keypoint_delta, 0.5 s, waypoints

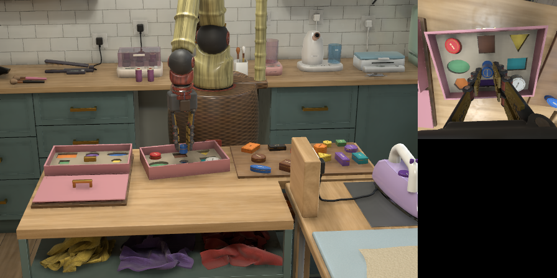R -91 750 2042, 0 100 1, 97 0 25, 26. Camera 829, 0 34 94, 100 1 0

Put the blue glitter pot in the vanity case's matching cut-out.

R500534501506500499494501496
